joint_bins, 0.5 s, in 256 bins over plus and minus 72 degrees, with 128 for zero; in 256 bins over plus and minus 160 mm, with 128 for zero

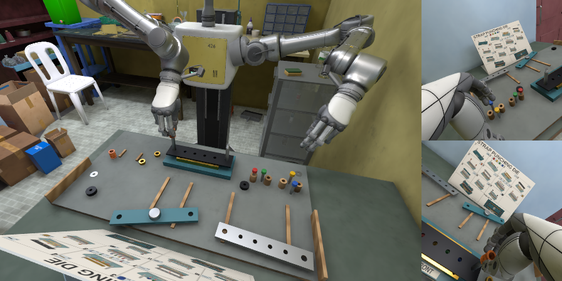R joints 119 36 -103 94 -97 61 -92, 613 43 136, 0 1 -100, 100 0 0, 13, tips 16 34 134, 25 62 135, 7 64 135, -11 47 60. L joints 4 107 -4 114 115 -40 16, 550 460 152, 0 -34 -94, -99 16 -6, 65, tips 12 -10 134, 26 -91 136, 7 -91 135, -10 -43 71. Torso joints 620. Base. Camera 1085 298 517, -75 -20 -63, -27 96 2

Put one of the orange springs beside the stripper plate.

126 126 127 129 125 127 131 0 128 128 128 128 128 128 128 128 128 128 128 128 128 128 128 128 128 128 128 160 128 128 128 128 128 128 128 128 128 128 128 128 128 128 128 128
